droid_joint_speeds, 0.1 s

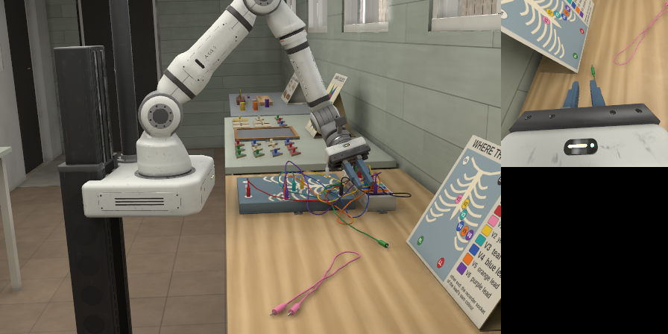R joints -11 38 120 -91 46 -13, 588 -62 933, 40 -66 -64, -91 -35 -21, 21. Torso joints 542. Base. Camera 410 -1461 1312, -8 97 -23, 100 7 -3

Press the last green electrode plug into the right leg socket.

[0.16, 0.51, -0.22, -0.19, 0.08, -0.19, 0.81, 0.000, 0.000, 0.000, 0.00]
